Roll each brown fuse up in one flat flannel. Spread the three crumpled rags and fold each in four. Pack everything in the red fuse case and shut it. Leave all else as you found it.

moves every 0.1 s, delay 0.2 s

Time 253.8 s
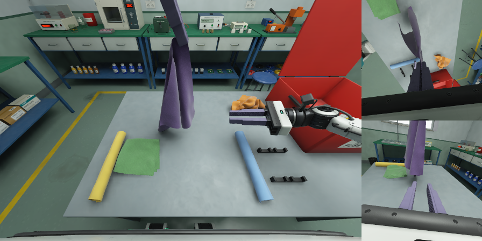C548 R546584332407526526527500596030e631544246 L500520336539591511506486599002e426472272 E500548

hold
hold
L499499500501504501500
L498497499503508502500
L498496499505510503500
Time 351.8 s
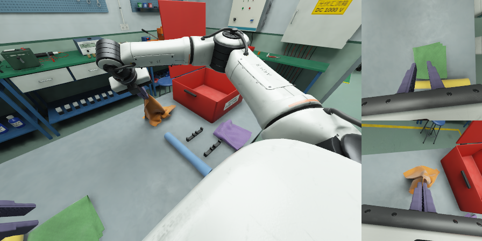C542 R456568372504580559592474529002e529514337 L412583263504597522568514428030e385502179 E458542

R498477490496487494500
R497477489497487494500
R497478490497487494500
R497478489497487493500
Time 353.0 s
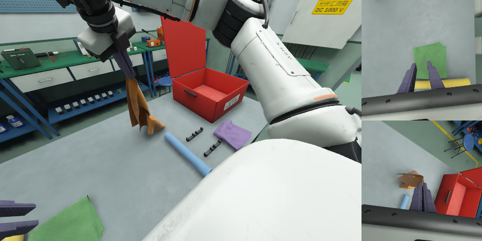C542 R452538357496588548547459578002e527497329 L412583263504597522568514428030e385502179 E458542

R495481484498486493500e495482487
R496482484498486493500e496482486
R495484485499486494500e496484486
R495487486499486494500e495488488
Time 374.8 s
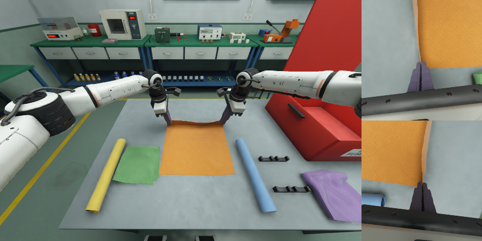C545 R554611360491599511502489599002e597524289 L483611360518598511501511401002e418540299 E500545

R499480479499500501500 L499480479
R499482479 L499482479500501500500
R498483479500499502500 L498483479
R497484479500499504500 L497484479
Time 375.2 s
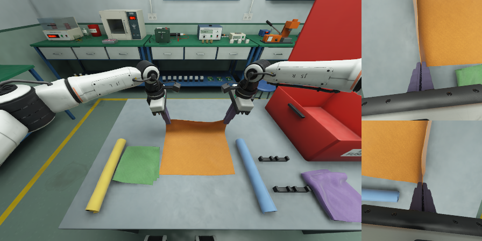C545 R554602350491599511502489599002e604517283 L483602351518598511501511401002e411535297 E500545

R497486478500499504500 L496486478501501499500
R498488478500499504500 L496488478
R498491478500499504500 L497491478501501499500
R498494479501499505500 L499494479502501500500
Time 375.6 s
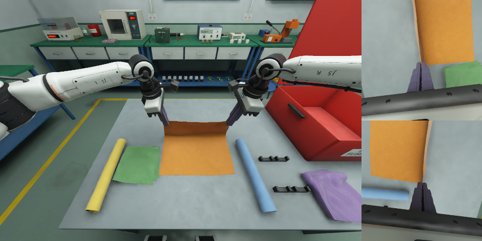C545 R552595341486598512501488599002e611515276 L481595341519597513500513401002e403532294 E500545

R500499479502499504500 L499499479503501500500e487496493
R500503478503499504500 L499503478504500499500e486497492
R500507478504499504500 L500507478506500499500
R500510477506499504500 L500509478507501500500
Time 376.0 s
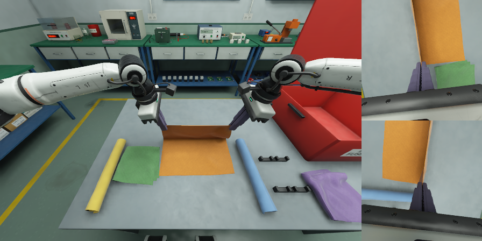C545 R552593331479597514501485599002e619516267 L481594332520597517499517401002e397531291 E500545

R500511478507499504500e518509474 L500511478508500500500
R500512478507499504500 L500513478508500499500
R500513479507500503500 L499513479507500499500
R500515480506500502500 L499514480506500500500
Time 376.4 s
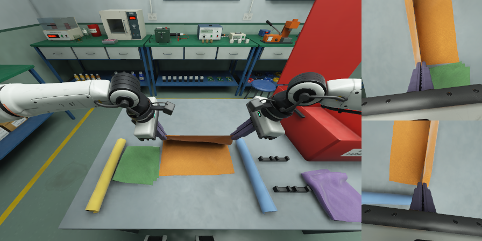C545 R552598321473593523500476597002e627521256 L481598322520594528499529404002e393533288 E500545

R500515482505500501500 L500515482506500500500
R500516483504500500500 L499517483505500500500
R499518483504500500500 L498518483505500500500
R498520483504500500500 L498520483504500500500
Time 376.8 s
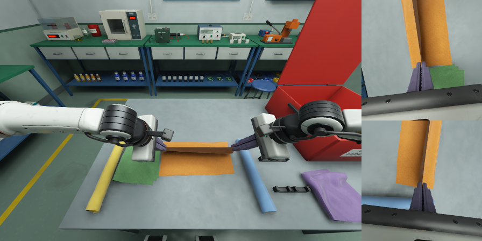C545 R552604313471590532501467594002e631527248 L480604313521590537499538407002e391538286 E500545

R498520484503500500500 L497520484504500500500
R498519486503500500500 L497519486504500500500
R498516488503500500500e503512494 L498516488503500500500
R498513491502500500500e502512494 L498513491502500500500e502508499
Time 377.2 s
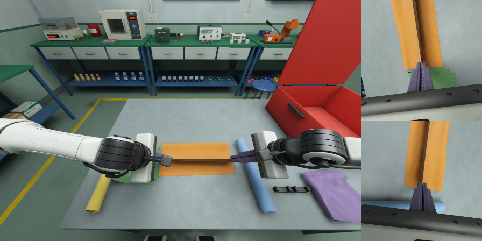C545 R551613306471588537501462593002e632531244 L479613306522588543500544410002e391545285 E500545

R499507495 L499507495e500504499
Le501503499
hold
L499500500501500500500
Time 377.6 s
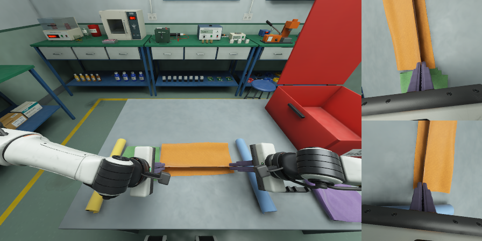C545 R550617302471587539501460592002e632534243 L479617303522587545500546411002e391548285 E500545

hold
hold
R501500500501500500500 L500500500
hold
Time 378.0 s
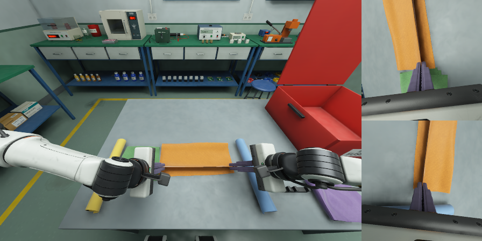C545 R550617302471587539501460592002e633534243 L479617303522586546500547412002e391548284 E500545

R500501501 L500500498498500501500
L499500496497501500500
R500500502 L499500495496501500500
R499499501500500500514 L499500495496501500514
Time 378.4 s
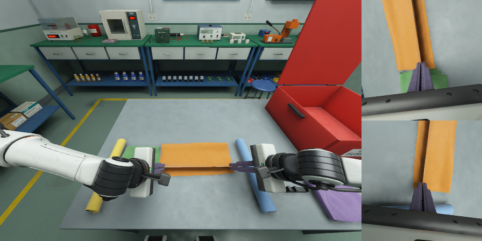C545 R550617303471587539501459591002e633534243 L479617302521587544499545411002e391548284 E500545

R500500499 L500500495497501500500
R500500497500500500528 L500500495498501500528
R500500494 L500500494497501500500
R501499494 L499499494495501500500
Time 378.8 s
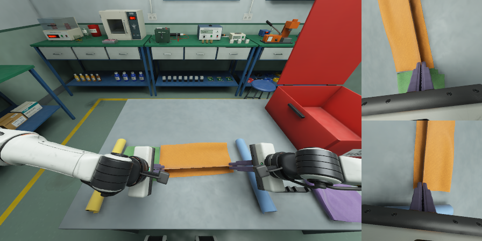C545 R550617303471587539501459591002e633534243 L479617300522589539498541409002e390547284 E500545

R503497494497500500500 L499496495494501501500
R504493494494500501500 L498492495493502501500
R506487495491500502500 L497487495491502501500e497482500
R507483495489500503500 L496482496490502501500
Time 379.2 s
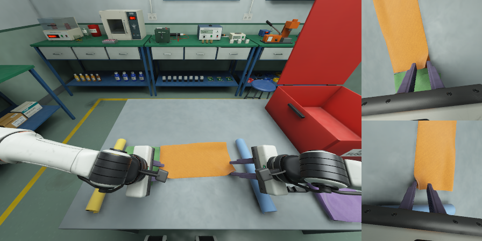C545 R551616300471588537501462593030e633534240 L478616298522592532496534406030e389544284 E500545

R506482496488501503500 L495481497491502501500
R505483497489502502505 L494482498493501501500
R501485499491504502500 L493483500496501502500
R498487502493506502509 L492485502498500502500
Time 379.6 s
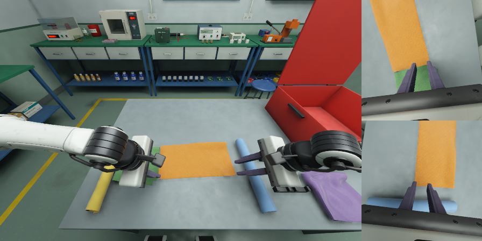C545 R553609298467592522504478597030e634532238 L476608296521596519493521402030e387536283 E500545

R497488504494508501500 L491486503498500501500
R495488506493510500505 L489486505498499501500
R494488507493512500500 L487485507498499501500
R493489509493514500505 L486485508498499501500
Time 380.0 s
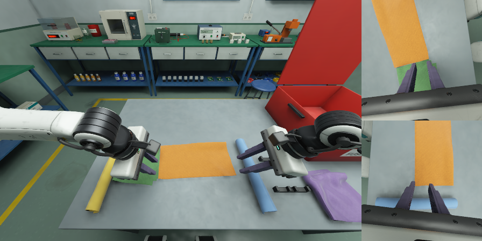C545 R553603299467593515514489598043e632530243 L472602297520597515492517402030e384532280 E500545

R492489510493515500500 L485485509498498501500
R491489511492516499504e491486523 L485486510499498501500
R491490511492517499500e490486522 L484486511499498501500
R491490512493517499505e490489520 L483487511499498501500
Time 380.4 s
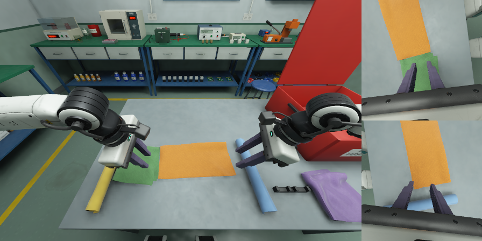C545 R549598303470595511535500594052e629525252 L466595301518598513494514401030e380529276 E500545

R491491512494517499500e489490519 L484488511499498501500
R491491512494517499504e487487519 L484488511499498501500
R491492511494516499500e488489517 L485489510499498501500
R491491510495515499505 L486489510499498501500
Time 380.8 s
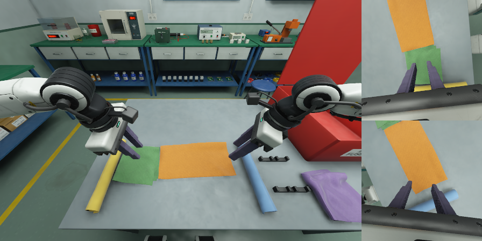C545 R545594308474596508558509581061e624520261 L459589305516598512497512401030e377527272 E500545

R492492509496513499500 L487490509499498501500
R494494509497512499504 L489491508
R495495508497511499500 L491492507500499501500
R495495505497508499500 L493494505499499501500
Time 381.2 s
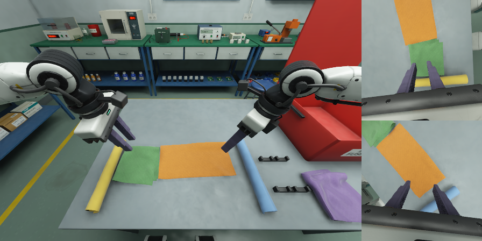C545 R542590313477597506575513565070e619516267 L453584310515598511500511401030e375526270 E500545

R497497503499504499500 L495497502
L498499501
R500500500500500500500
hold
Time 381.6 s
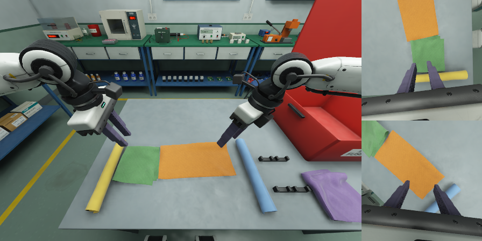C545 R540588315480598506581514557070e617515270 L450582311514599510500510400030e375526270 E500545

R499501500500501500504
R493506500499505499500
R485513499497509497507
R478517500496513495500
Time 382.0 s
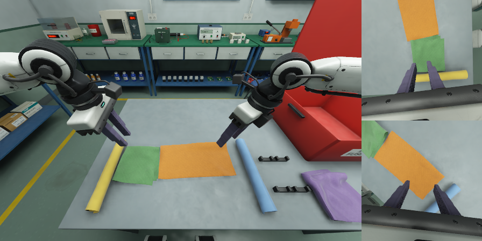C545 R539589315480598505583514554074e615515271 L450582312514599510500510401030e375526270 E500545

R475519500496515495503
R473520499496516495500
R473520499497517494503
R474521499497516494500e464498523
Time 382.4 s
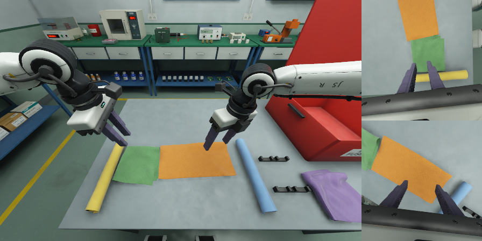C545 R528598314489599502594510533080e603514283 L450582311514599510500510401030e375526270 E500545

R477521499498515495503e466500519
R481520499499512497500e471504515
R486519499499508497500
R490518500500505498500
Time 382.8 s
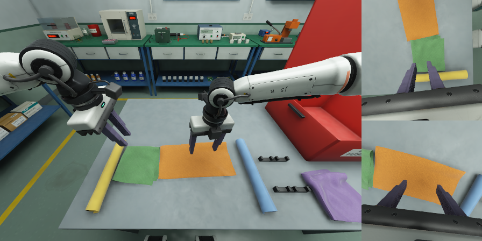C545 R518607314497600500599503511086e587514292 L450582311514599510500510401030e375526270 E500545

R493519500500503499500
R495518501
R496517500500501500500
R498514500
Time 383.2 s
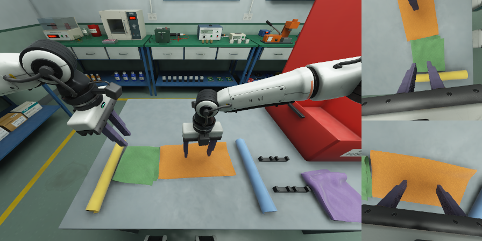C545 R515615314500600499600500506086e581518295 L450582311514599510500510400030e375526270 E500545

R498512500501501500500
R499509500
R500507500
R500504500
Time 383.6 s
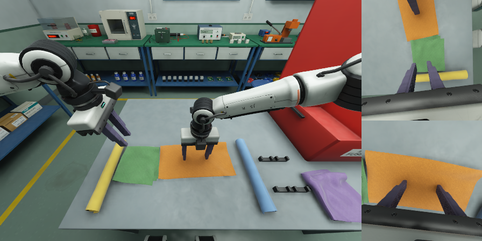C545 R514621314500600500600500504086e580521296 L450582311514599510500510400030e375526270 E500545

R500503500
hold
hold
R500502500500500500493
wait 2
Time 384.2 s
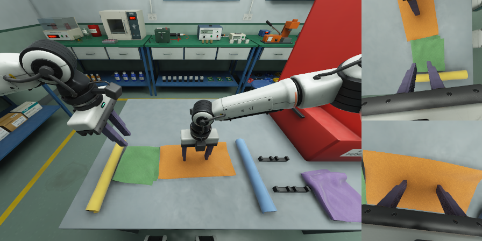C545 R514622314500600500600500505086e579522297 L450582312514598510500510401030e375526270 E500545

hold
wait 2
R500502500500500500493
hold
hold
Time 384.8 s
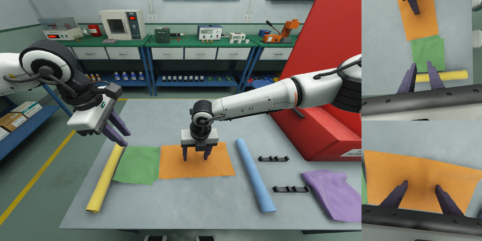C545 R514622314500600500600500505072e579522297 L450582311514599510500510401030e375526270 E500545

hold
R500502500499500500490
R500502500499500500490
R500502500500500500500
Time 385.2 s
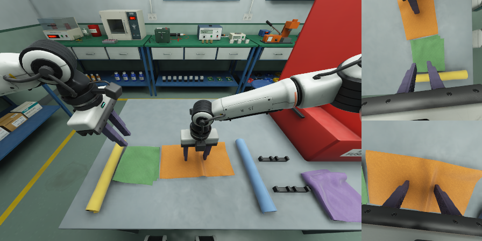C545 R514622314500600500600500505063e579522297 L450582312514598510500510401030e375526270 E500545

hold
R501502500500500500492
hold
hold
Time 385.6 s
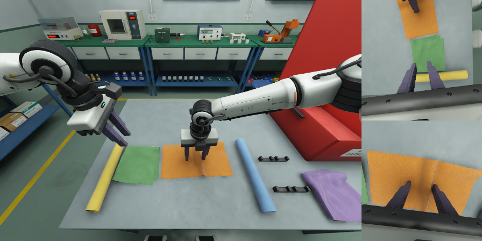C545 R514622314500600500600500505055e579522297 L450582312514598510500510401030e375526270 E500545

hold
R500502499500500500490
hold
hold
hold
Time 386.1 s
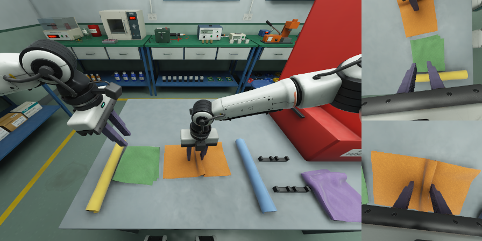C545 R514622314500600500600500505045e579522297 L450582311514599510500510401030e375526270 E500545

R501502500500500500490
R501502500500500500490
R501502500500500500497
hold
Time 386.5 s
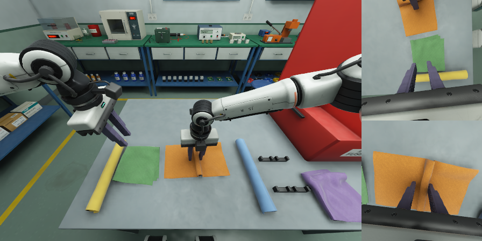C545 R514622314500600501600500505035e579522297 L450582312514598510500510401030e375526270 E500545

hold
hold
R500502500499500500490
R500502499499500500490
